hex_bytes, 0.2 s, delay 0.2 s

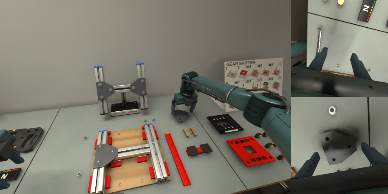R 209 487 528, 0 100 0, 98 0 19, 103. L -389 388 165, 0 100 0, -18 0 98, 58. Base. Camera 1381, 0 59 81, 100 0 0

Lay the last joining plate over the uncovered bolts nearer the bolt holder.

8018028168008008000F3800800800800800800798800800800
